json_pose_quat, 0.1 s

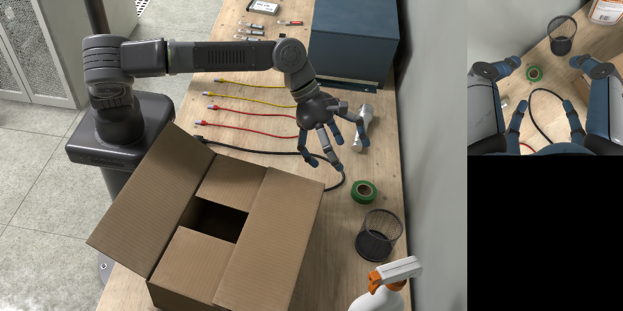R 649 -167 1060, 59 -30 -75, -81 -16 -57, 106, tips 0 -61 147, 61 0 147, 0 61 147, -61 0 147. Camera 540 -846 1785, -13 65 -75, 98 20 0
{"arm": {"position": [0.649, -0.167, 1.060], "rotation": [0.098, -0.681, 0.642, -0.338], "gripper": 0.106, "thumb": [0.000, -0.061, 0.147], "index": [0.061, 0.000, 0.147], "middle": [0.000, 0.061, 0.147], "ring": [-0.061, 0.000, 0.147]}}

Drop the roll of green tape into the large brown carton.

{"arm": {"position": [0.707, -0.153, 1.020], "rotation": [0.085, -0.710, 0.577, -0.395], "gripper": 0.107, "thumb": [0.000, -0.062, 0.147]}}
